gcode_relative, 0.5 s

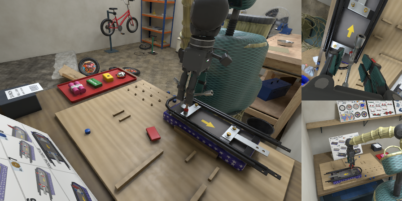R 595 184 156, 1 0 -100, 99 17 0, 54. Camera 978 428 415, -55 -62 -56, -77 64 5

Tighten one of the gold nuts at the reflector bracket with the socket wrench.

G91 G1 X-1.2 Y0.3 Z36.6 A0.0 B0.0 C18.2 S53.6
